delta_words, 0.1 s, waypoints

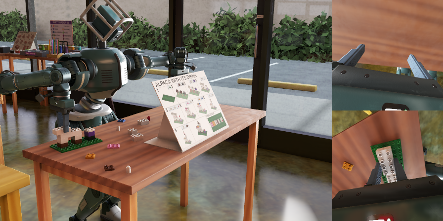R -404 421 1381, 0 100 -1, -72 1 70, 30. L 78 386 2042, -1 100 0, -64 0 -77, 110. Base. Camera 503, 0 24 97, 100 -1 0

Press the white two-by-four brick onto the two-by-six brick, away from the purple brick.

R down 14 tipaway 1 close 30 L near 1 tipaway 0 B499500500
